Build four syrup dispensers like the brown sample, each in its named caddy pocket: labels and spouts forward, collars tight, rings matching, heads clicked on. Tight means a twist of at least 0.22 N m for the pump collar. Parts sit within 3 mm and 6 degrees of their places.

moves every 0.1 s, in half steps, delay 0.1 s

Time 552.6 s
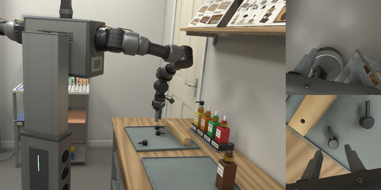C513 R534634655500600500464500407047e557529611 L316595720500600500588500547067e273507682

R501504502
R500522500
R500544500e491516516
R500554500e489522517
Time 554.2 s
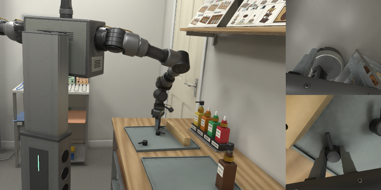C513 R534648655500600500465500406027e554536615 L316595720500600500588500547067e273507682

hold
hold
R504468499500504500500
R515436495500512500500
R544424481500540500500
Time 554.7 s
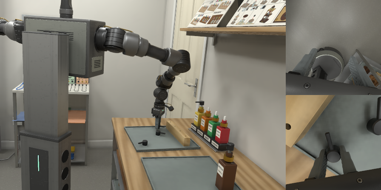C513 R535644655500600500463500407027e555535614 L316595720500600500588500547067e273507682

R575430466500568500500
R595438457500586500500
R603444454500592500500
R606446453498596501500
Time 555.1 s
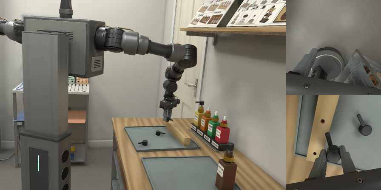C513 R550630648500600501423500436027e560526601 L316595720500600500588500547067e273507682

R605444453498596501500e511468441
R603444456499594498500e508468451
R603444456499594498500
R603444454500594500500
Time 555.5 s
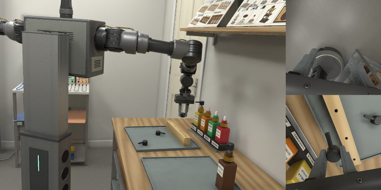C513 R572618639500600500400500499027e563520587 L316595720500600500588500547067e273507682

R605444453500594500500
R605446453499592498500
R603446454497594499500
R599446457498592501500
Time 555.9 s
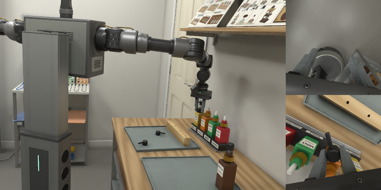C513 R594606629500600500422500562027e563517581 L316595720500600500588500547067e273507682

R594448459500588500500e501484534
R576460468499568498500e499482540
R555472477499548496500e499482539
R530484490497524499500e497490528 Le500502500
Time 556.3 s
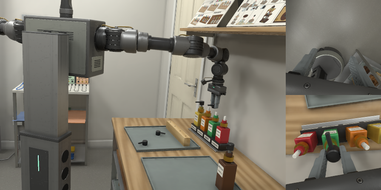C513 R611597621499600501468499595027e563514587 L316595720500600500588500547067e273506682

R509494497497508499500
hold
hold
R500520500500502500500
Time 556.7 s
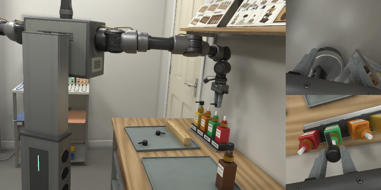C513 R614595620500600500475500597027e563512590 L316595720500600500588500547067e273507682

R503538501500504500500
R503540501500504500500
R501528502
R500520500
